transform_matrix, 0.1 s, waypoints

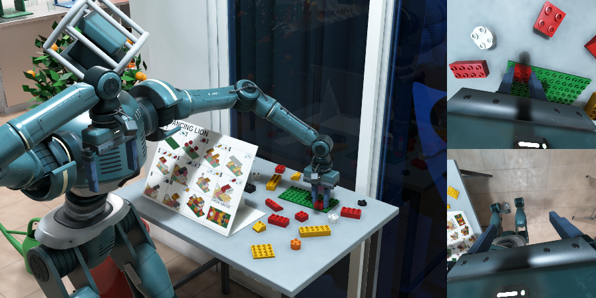R 279 -198 436, 0 0 -100, 1 -100 0, 110. L 420 594 26, 2 1 -100, -100 6 -2, 30. Base. Camera 1107 -982 988, -52 75 -41, 83 55 -3
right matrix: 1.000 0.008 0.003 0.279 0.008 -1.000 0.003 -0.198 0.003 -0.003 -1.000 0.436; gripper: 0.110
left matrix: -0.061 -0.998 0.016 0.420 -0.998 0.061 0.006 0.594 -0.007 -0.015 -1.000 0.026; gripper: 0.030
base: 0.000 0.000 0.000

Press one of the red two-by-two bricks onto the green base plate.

right matrix: 1.000 0.000 0.000 0.279 0.000 -1.000 0.001 -0.198 0.000 -0.001 -1.000 0.436
left matrix: -0.051 -0.999 0.005 0.420 -0.999 0.051 0.005 0.594 -0.005 -0.005 -1.000 0.024; gripper: 0.000
base: 0.000 0.000 -0.001
